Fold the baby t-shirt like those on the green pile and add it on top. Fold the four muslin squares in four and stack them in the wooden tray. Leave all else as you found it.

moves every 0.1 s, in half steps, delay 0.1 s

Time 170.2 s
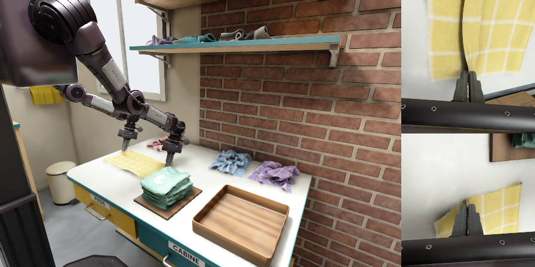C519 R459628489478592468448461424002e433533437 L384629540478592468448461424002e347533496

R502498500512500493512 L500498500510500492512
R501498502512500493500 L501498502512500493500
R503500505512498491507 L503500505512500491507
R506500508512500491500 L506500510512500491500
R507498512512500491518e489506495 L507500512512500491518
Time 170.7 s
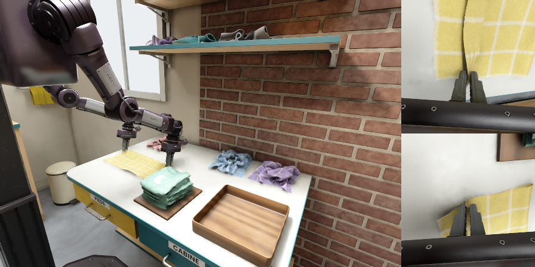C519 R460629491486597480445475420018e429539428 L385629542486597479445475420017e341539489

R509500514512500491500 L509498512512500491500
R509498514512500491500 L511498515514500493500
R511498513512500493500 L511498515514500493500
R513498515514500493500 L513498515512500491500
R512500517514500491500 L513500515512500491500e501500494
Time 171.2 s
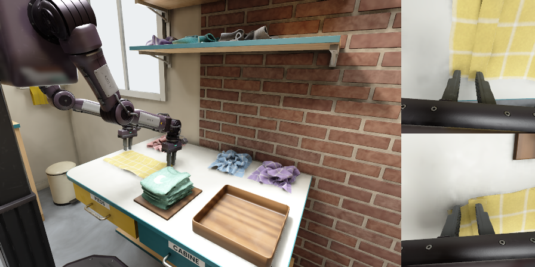C519 R463629495493599490444488418024e426540426 L388629546493599490444488418024e338540487

R512500517512500491500 L510500517512500491500
R509500514510500492500 L509500512510500492500
R508498510507500496500 L508498510507500496500
R503498505505500497500 L505498505
L500498502502500499500
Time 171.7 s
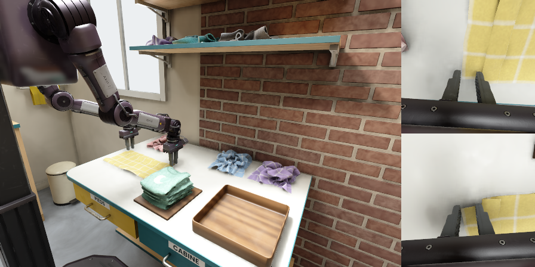C519 R466629499500600500443500418024e426541425 L391629550500600499444499417024e338541485

hold
hold
R499480498500500500506 L499478496502500500506
R497460497502500499512 L499458496502500499512
R493444494 L498444491503500497500
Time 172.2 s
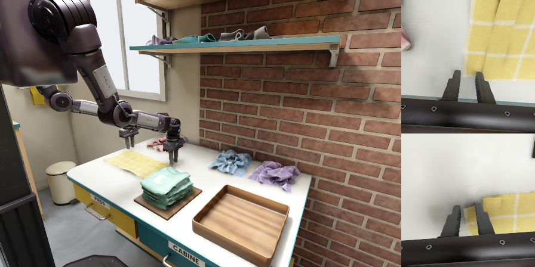C519 R466626500500600500443501418024e425541424 L391626550500600501444501417024e336541484

R490434490502500499514 L496434489504500499514
R487430487 L496430483502500500500
R482434481 L491432477
R476436478498500501500 L489436469498500501500
R471438473498500501503 L484438461498500501503
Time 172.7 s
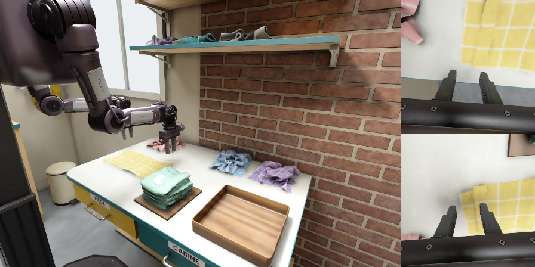C519 R462608496501600502443502418038e421544415 L389608546501600502444503417038e331544476

R465440465498500501500 L480440454498500501500
R462442460498500501500 L479442450498500501500
R465454465 L480454454498500501500
R471468473498500501500 L484468463498500501500
R485484486 L492484480
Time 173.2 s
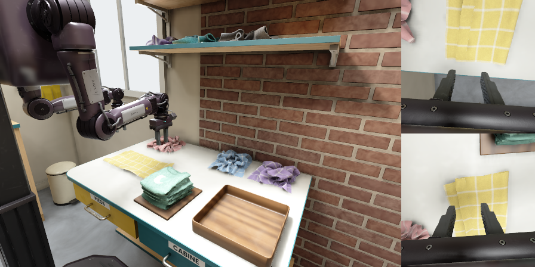C519 R452593486500600500443500418041e418546403 L384593533500600501444501417041e326547464

hold
R500500500
hold
R499498498500498500504 L499498498500498500504
R495498497500492498500 L500498492500492498500
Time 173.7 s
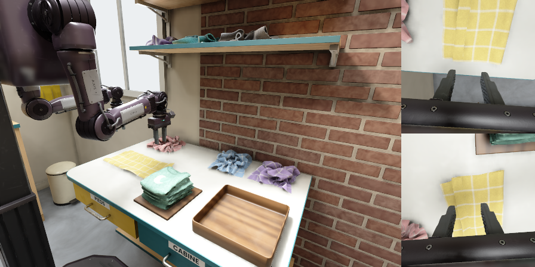C519 R452593486500600499444499417041e418546403 L384592533500600500444500417041e326547464

R490498500502484499509 L503500488500484498508
R487500501500476498500 L507500487500476498500
R485502503501470496508 L509502488501470496512
R483504502501466496500 L509504486501468496500
R483506502501466496505 L509504486501468496505
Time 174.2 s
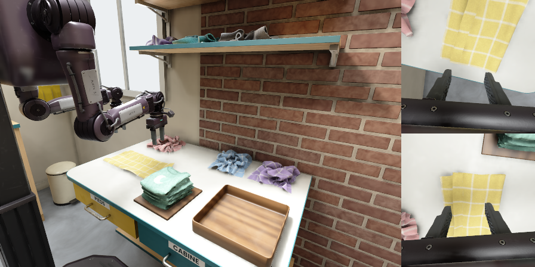C519 R449593487502600500462501407054e418547402 L386593530502600501462501407054e325547462

R485508503501468496500 L509506486501468496500
R485508503501468496504 L507510487501466496505
R487510503501468496500 L507510489501466496500
R489512504501466496505 L507512489501468494505
R489514504501466496500 L507514489501468496500
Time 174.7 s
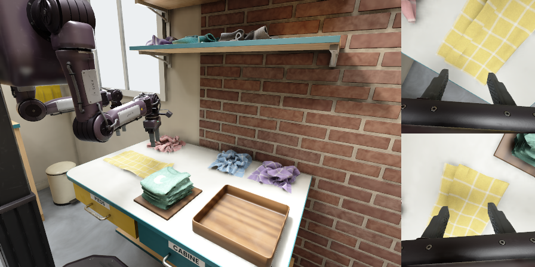C519 R445596488506600502497503400068e418547399 L389596527506600503497503400069e322547460

R489514502503468497505 L509514490501468496504
R489516502503468497500 L506516491501468496500
R489518502501468496505 L506518491501468496505
R491520502501468496500 L506520493501466494500
R493520504501466496504 L506522493501466496505
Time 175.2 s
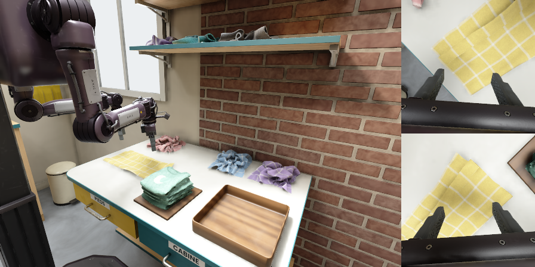C519 R443601489508599506525503403078e419547398 L391600525508599506525504403078e321547459

R493522503501466496500 L506524493501468496500
R493524503501468496505 L505524497501468496505
R493528503501468496500 L503526495501468496500
R496528501501468496505e509500498 L503528495501468496504
R496530501501468496500 L501532496501468496500e520500486
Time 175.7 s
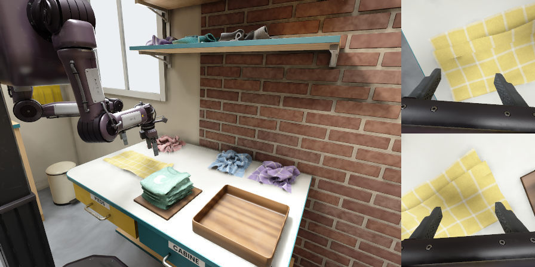C519 R441608491510599509555502416092e423546397 L392608524509599509555503416092e322547458

R496532501503468497505 L500532498501468494505
R498532501503466497500 L501532496501466496500
R498534500501468496503 L500536498501468496503
R498542501501472496500 L501542502503472497500
R499548504500478498500 L501548502502478499500e521498499
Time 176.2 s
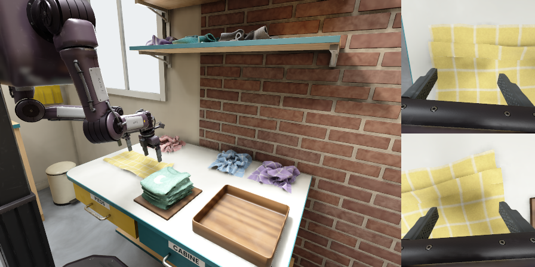C519 R441618491510599513578500437100e427546396 L393618524510599513578500437100e327546453

R503552505500488500500 L503552505500488498500e516498510
R503550505 L503552505
R501532502 L501530502
L500508500
hold
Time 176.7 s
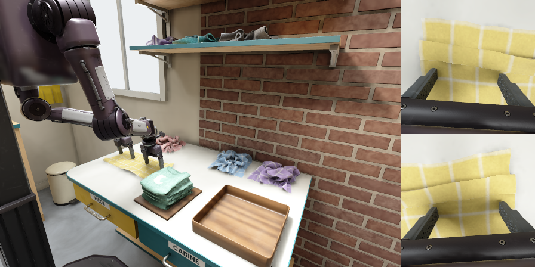C519 R442630493509599514583500444100e431545400 L394630525510598514583500444100e332546454

hold
R501504504500500498500 L500502502
R504510511 L504506509e504502517
R509506516 L510506517e506502526
R514502520 L513502522e510500529
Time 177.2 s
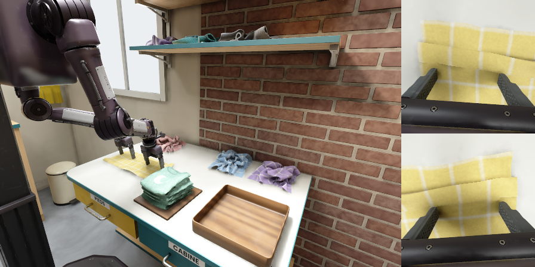C519 R443631494510599514583500444100e432545403 L395631527510598514583500444100e333546457

R517498524 L515500522
R515498524 L515498524
R515498524 L517498524
R517498524 L517498524
R517498524 L517498524
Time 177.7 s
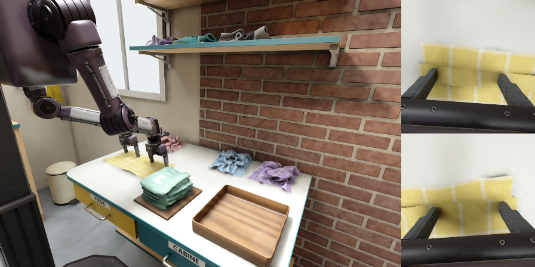C519 R447631501510599514583500444100e433543409 L400631533510599514583500444100e336545463

R515498524 L515498524
R515498524 L515498524
R517498524 L517498524
R517498522 L517496522e514490538
R515498522 L515496522
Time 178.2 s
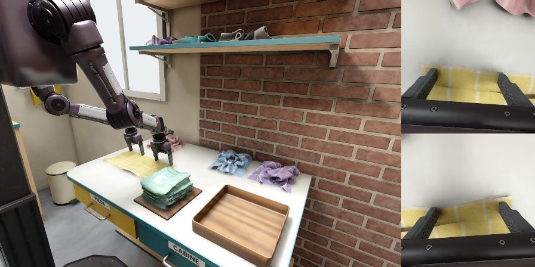C519 R452631508510599514583500444100e435541418 L405631541510598514583500444100e342543470

R512496519 L510498519
R509496514 L509498512
L503498505
hold
hold
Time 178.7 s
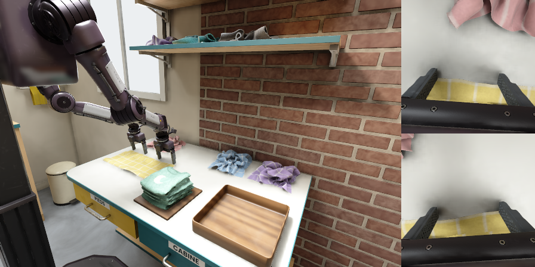C519 R455631513510599514583500444100e436538424 L407631545510599514583500444100e345541476

L498498500
hold
hold
hold
R498498500
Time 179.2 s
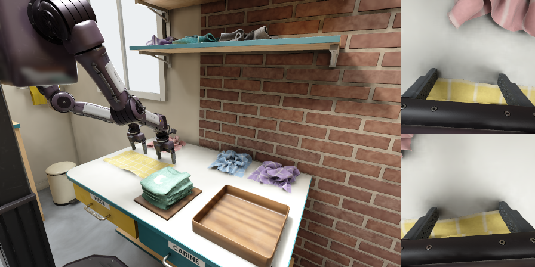C519 R455631512510598514583500444100e436539424 L407631545510598514583500444100e345541476

hold
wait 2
R503482503 L501480502
R507462506502500500490 L504462507500500500491
R504444501500500502500e494506490 L500446502498500501500
R498434491495502503478 L493434494495500503479
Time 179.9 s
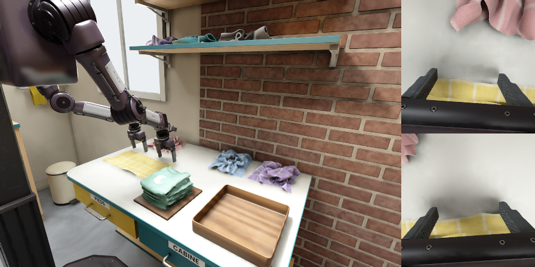C519 R455627514510598515583500444100e436539423 L408627546510598514583500444100e344541476

R491428484495500505500 L487430487495500505500
R489430475493500504485 L480432479495500505476
R482432463493500504500 L471432473493500504500
R477436456493500504493 L465436465493500504494
R475448455 L465448463495500505500
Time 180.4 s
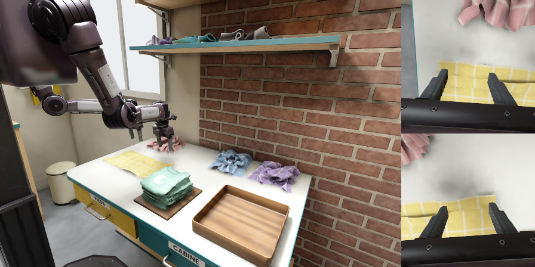C519 R453607507506599509582501443060e428543415 L403607541506599509583500444060e335545472

R478462462495500503500 L469462466495500503500
R487482478 L482480481
hold
R500500500
L500500500
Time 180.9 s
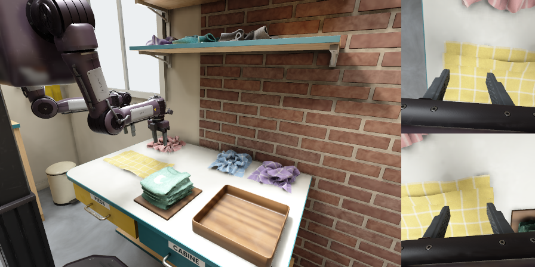C519 R449600500504600507582500443060e423545413 L398600535504600506583500444060e330546470

R499500498500500500507 L499500498500500500507
R495514497502500499500 L499514496502500499500
R493530496505500497519 L500530492505500497518
R490548498505500495500 L502548490507500496500
R490560500508500494528 L504560491507500496528
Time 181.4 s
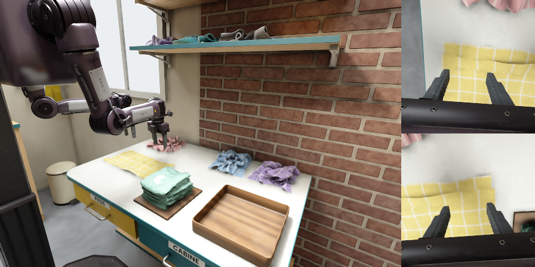C519 R449604500505600508582500443062e425545411 L398604535505600507583500444062e330546469

R490564498510500494500e534496479 L504564491510500494500
R493564496510500494510e526496484 L500564492510500494510
R493564496508500494500 L498564491508500494500
R495562497507500496500 L497562493507500496500
R495550495505500497500 L497552495505500497500
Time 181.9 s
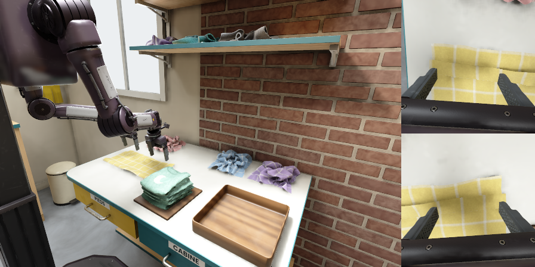C519 R447622500511598515582499443100e434544406 L399622533510598515582500443100e331546463

R497538495 L499538498
R499518498 L499520498
R499504498
hold
hold
